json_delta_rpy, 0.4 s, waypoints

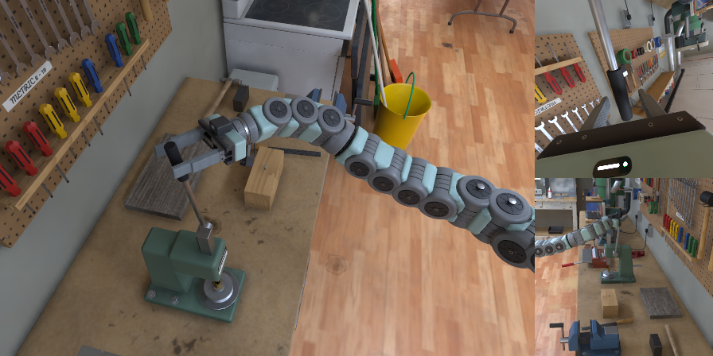R 926 52 505, 63 77 11, -78 63 7, 62. Base. Camera 632 459 1057, 14 -59 -79, -97 -24 1

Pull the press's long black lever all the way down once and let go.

{"arm": {"position": {"x": 5.3, "y": 3.4, "z": 2.0}, "rotation": {"roll": -0.2, "pitch": 0.1, "yaw": -0.4}, "grip": 0.03}, "base": {"forward": 1.2, "left": -0.3, "turn_left": 0.0}}
